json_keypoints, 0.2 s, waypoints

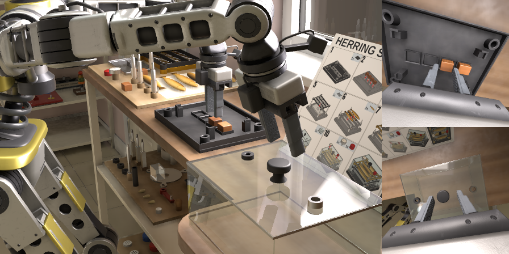R 537 -538 203, 28 12 -95, 39 -92 0, 55. L 474 23 54, 0 0 -100, 39 -92 0, 35. Base. Camera 365 -1313 539, 3 93 -37, 100 -5 -3
{"right": {"points": [502.8, -552.3, 316.9, 521.8, -503.3, 202.8, 551.2, -572.1, 202.6]}, "left": {"points": [474.7, 22.6, 174.3, 484.8, -2.3, 54.2, 463.5, 48.1, 54.5]}, "base": [0.0, 0.0, 0.000]}

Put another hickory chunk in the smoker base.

{"right": {"points": [502.5, -552.2, 317.2, 521.5, -503.2, 203.0, 550.9, -572.0, 202.9]}, "left": {"points": [454.9, 42.1, 203.3, 465.7, 11.8, 83.2, 440.2, 72.3, 83.5]}, "base": [-0.1, 0.0, 0.000]}
